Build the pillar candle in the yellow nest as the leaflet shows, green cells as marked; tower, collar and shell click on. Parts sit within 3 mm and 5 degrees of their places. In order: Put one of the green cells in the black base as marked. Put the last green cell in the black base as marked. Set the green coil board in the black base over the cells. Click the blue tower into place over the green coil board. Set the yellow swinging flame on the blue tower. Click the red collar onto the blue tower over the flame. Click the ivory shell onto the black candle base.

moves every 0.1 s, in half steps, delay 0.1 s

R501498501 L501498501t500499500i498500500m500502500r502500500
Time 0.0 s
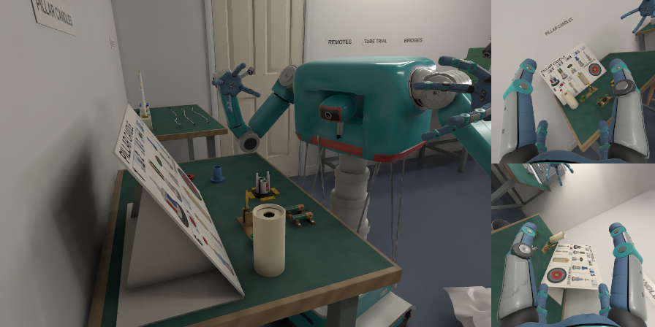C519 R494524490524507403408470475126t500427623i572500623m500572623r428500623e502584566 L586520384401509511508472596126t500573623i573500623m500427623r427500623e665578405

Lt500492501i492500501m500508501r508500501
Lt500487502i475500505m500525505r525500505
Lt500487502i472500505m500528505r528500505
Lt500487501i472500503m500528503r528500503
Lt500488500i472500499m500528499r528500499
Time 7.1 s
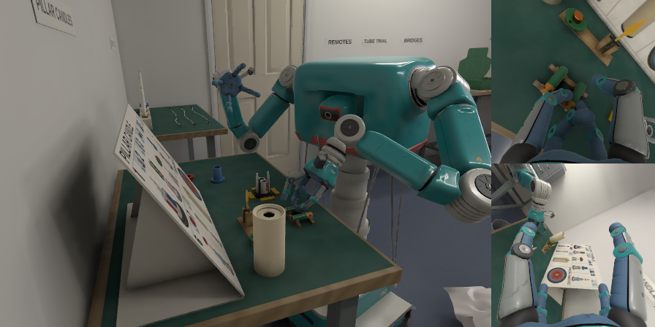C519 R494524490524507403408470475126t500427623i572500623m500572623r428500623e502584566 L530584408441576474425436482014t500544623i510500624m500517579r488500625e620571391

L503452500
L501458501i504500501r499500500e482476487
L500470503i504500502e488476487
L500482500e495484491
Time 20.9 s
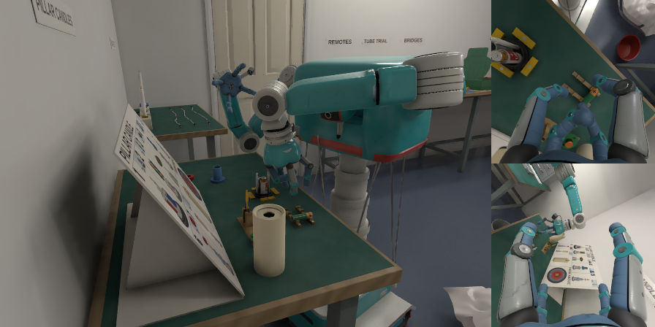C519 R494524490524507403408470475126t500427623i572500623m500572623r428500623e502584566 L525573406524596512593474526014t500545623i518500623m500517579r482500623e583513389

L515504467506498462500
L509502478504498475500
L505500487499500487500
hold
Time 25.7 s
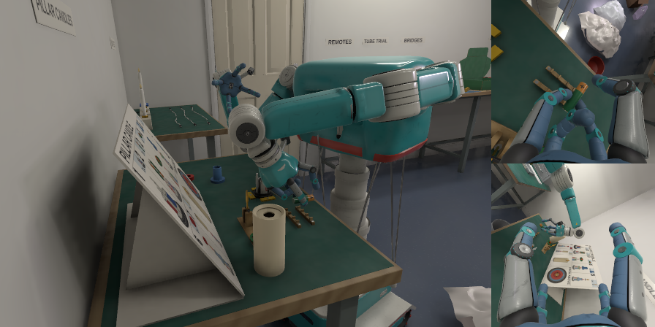C519 R494524490524507403408470475126t500427623i572500623m500572623r428500623e502584566 L529574397552584517579445526014t500544623i511500625m500517579r489500625e572519398

L490476534479496527500
L485470546472494537500e537448472
L484468553470492544500e536444477
L484470556470492547500
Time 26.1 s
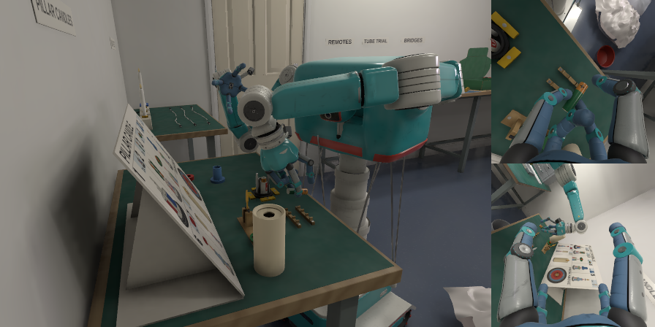C519 R494524490524507403408470475126t500427623i572500623m500572623r428500623e502584566 L526570403534594505587467536014t500544623i511500625m500517579r489500625e579511392

L482472557470492550500
L482478557470492550500
L481480556471492551500
L482484557474492551500
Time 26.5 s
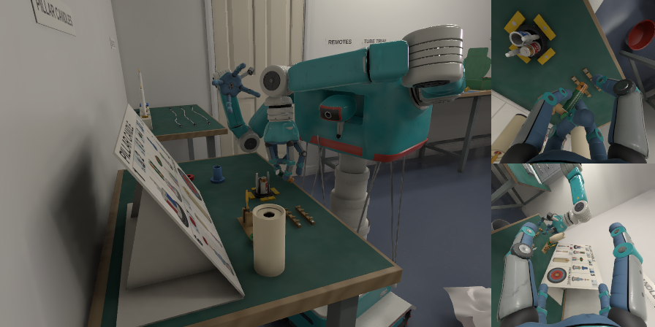C519 R494524490524507403408470475126t500427623i572500623m500572623r428500623e502584566 L520565415497598483590510543014t500544623i511500625m500517579r489500625e584501390

L482486557475492553500
L481488556477492554500
L481492553478494556500
L480496552479494554500
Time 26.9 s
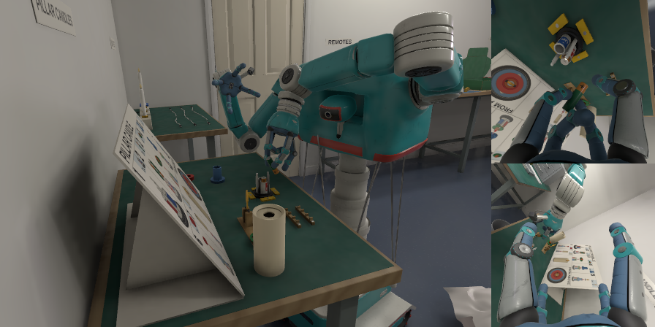C519 R494524490524507403408470475126t500427623i572500623m500572623r428500623e502584566 L515562428461585464574552542014t500544623i511500625m500517579r489500625e580497394

L483504546484496547500
L486512538489498538500
L491522522493498522500
L495528510497498511500
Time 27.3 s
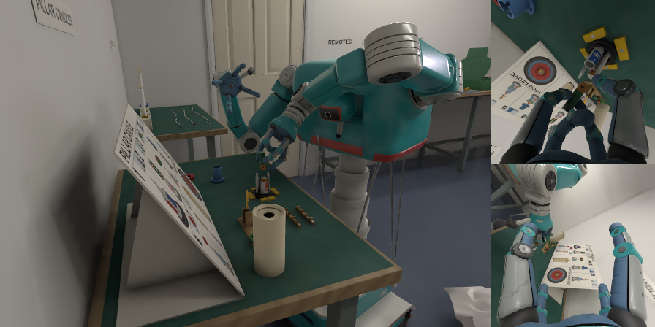C519 R494524490524507403408470475126t500427623i572500623m500572623r428500623e502584566 L510563437436561453550579535014t500544623i511500625m500517579r489500625e571501402

L500526503498500504500
L501516501
L503508500
hold
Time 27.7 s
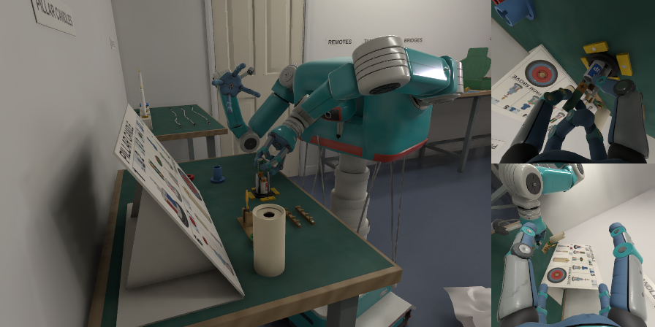C519 R494524490524507403408470475126t500427623i572500623m500572623r428500623e502584566 L510568439434557452546582534014t500544623i511500625m500517579r489500625e568506404

hold
hold
L501498501500504503500
L503498503500508503500
L503500503
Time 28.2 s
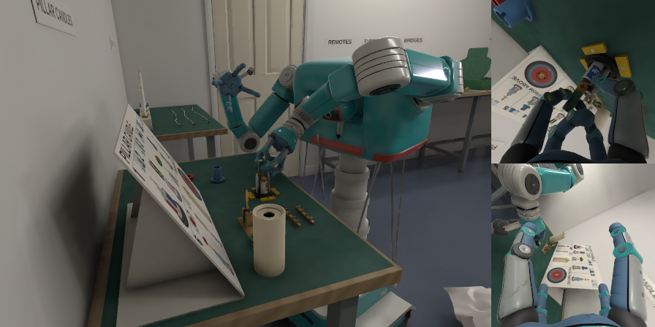C519 R494524490524507403408470475126t500427623i572500623m500572623r428500623e502584566 L510569439433557453546582533014t500544623i511500625m500517579r489500625e568506404

L501502501500502500500
L500506500
L500508500
L501508501
